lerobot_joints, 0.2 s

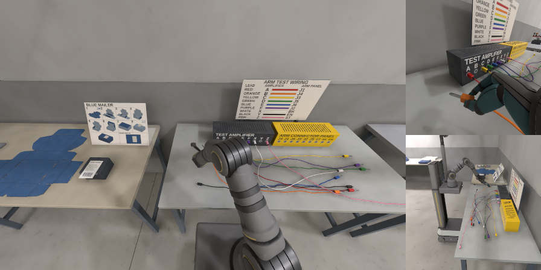R joints -26 46 2 103 74 -38 18, 585 155 81, 58 32 -75, 48 -88 0, 1, tips 13 30 104, 14 50 105, 6 38 53. Torso joints 585. Base. Camera 22 162 761, 71 2 -70, 3 -100 0
{"j1.pos": -25.7, "j2.pos": 46.2, "j3.pos": 1.7, "j4.pos": 103.0, "j5.pos": 73.7, "j6.pos": -38.4, "j7.pos": 17.6, "grip.pos": 2, "thumb_x.pos": 13.0, "thumb_y.pos": 30.0, "thumb_z.pos": 104.0, "index_x.pos": 13.5, "index_y.pos": 50.4, "index_z.pos": 105.1, "middle_x.pos": 5.7, "middle_y.pos": 37.7, "middle_z.pos": 52.6, "t1.pos": 585.0, "forward.pos": 0.0, "left.pos": 0.0, "turn_left.pos": 0.0}

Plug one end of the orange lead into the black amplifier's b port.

{"j1.pos": -22.3, "j2.pos": 48.6, "j3.pos": 1.2, "j4.pos": 97.4, "j5.pos": 88.6, "j6.pos": -43.3, "j7.pos": 10.1, "grip.pos": 0, "thumb_x.pos": 15.0, "thumb_y.pos": 39.0, "thumb_z.pos": 101.0, "index_x.pos": 14.5, "index_y.pos": 40.4, "index_z.pos": 102.1, "middle_x.pos": 5.7, "middle_y.pos": 37.9, "middle_z.pos": 53.2, "t1.pos": 585.0, "forward.pos": 0.0, "left.pos": 0.0, "turn_left.pos": 0.0}
